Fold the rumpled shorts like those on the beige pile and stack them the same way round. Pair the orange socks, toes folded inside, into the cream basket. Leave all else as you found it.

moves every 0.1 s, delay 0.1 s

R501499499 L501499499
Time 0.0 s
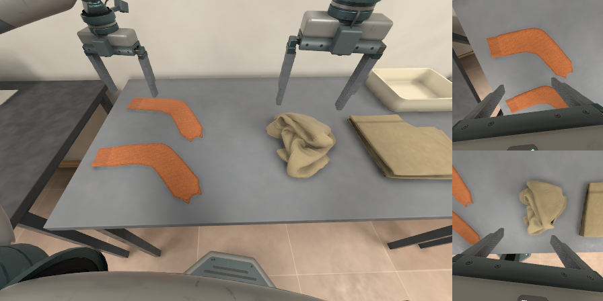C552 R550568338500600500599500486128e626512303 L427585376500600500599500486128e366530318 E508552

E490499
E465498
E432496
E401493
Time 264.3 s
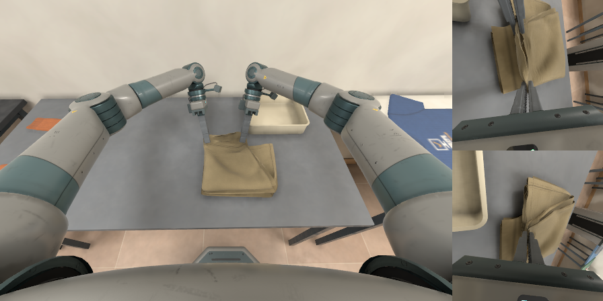C555 R518650368482582447501446416005e582581336 L481650367516583446500446416006e418582336 E500554

hold
hold
hold
hold
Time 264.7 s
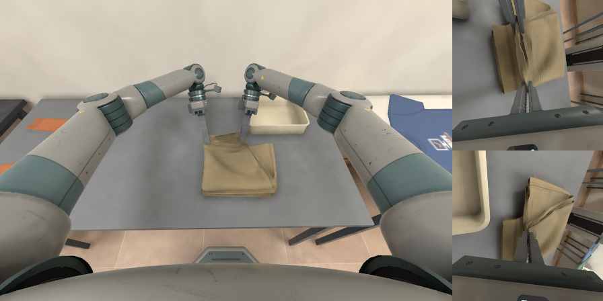C555 R518651368482581444501443418005e578582337 L481651368517581443500442418006e422583337 E500554

hold
hold
R501499498
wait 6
R500499498499500500521 L499498499500500501519
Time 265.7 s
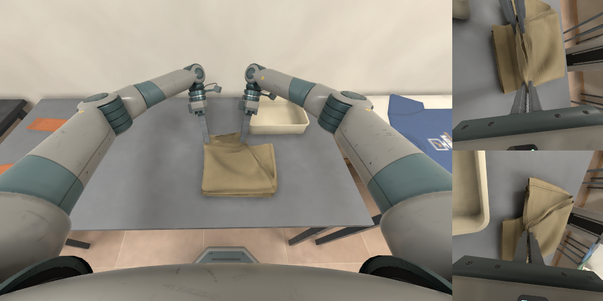C555 R518651368482581444501443418005e578582337 L481651368517581443500443418006e422582337 E500554

R500499499499501501500 L499498500
R500498504 L500498504
R500497509501500501500 L500497508501500500500
R500496512 L501497512
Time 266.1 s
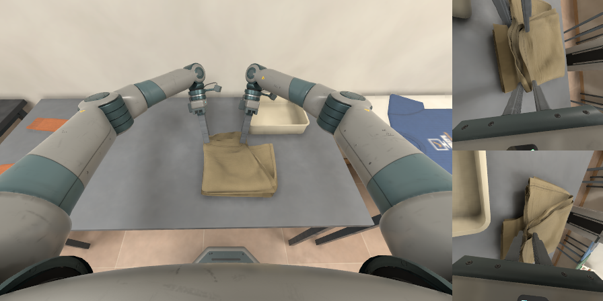C555 R518651369481580443500442418026e578582337 L481651369516581443501443418025e422582337 E500554

R500497514 L500496514
R499497514502500500500 L500497514501500500500
R500497514 L500497514502500500500
R500496514 L500497514
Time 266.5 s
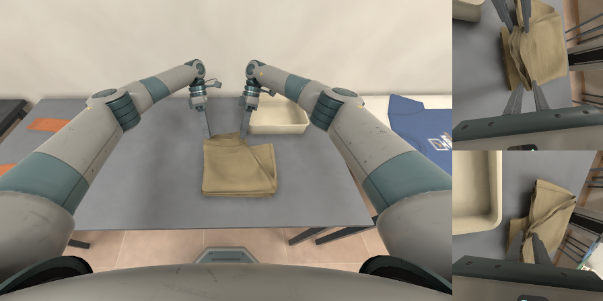C555 R518650374481581444501443418026e573580338 L481650374516581444501443418025e428580338 E500554

R500496514502500499500 L500496514
R500496514 L500496514502500501500
R500495513502500500500 L500495513502500501503
R501488509505500500503 L499488509505501500500
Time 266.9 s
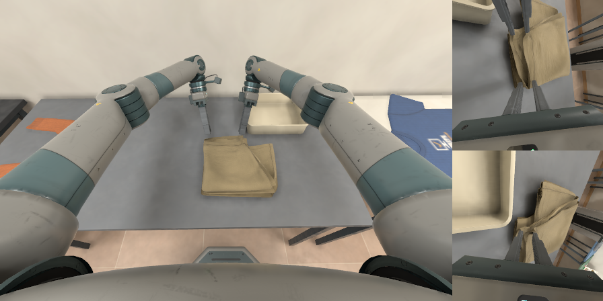C555 R518649380481582445501445417026e566578339 L481649380516582446501445417026e434578339 E500554

R502479505508500500504 L497480505508501500500e480484502
R503473501510501500500 L495473503510501500500e466482500
R503470500510501500506 L496470501511500500504
R503470500510501500500 L496470501510500500500
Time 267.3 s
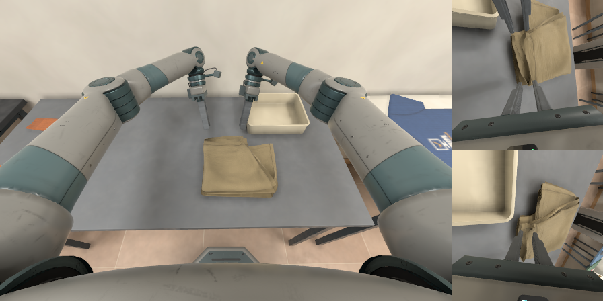C555 R518643382481586453500452412026e571574340 L480643382515587453500453412033e429573340 E500554

R502472501510501501500 L497472502510500500500
R501481500507501501500 L497480501
R501489499
hold
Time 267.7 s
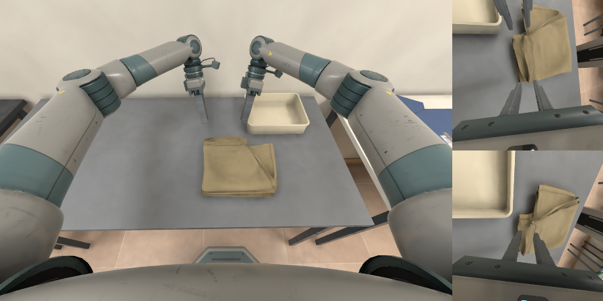C555 R519635383480591463499462408032e582569339 L479634384515591463500462407032e419568340 E500554

hold
R500499499
hold
hold
hold
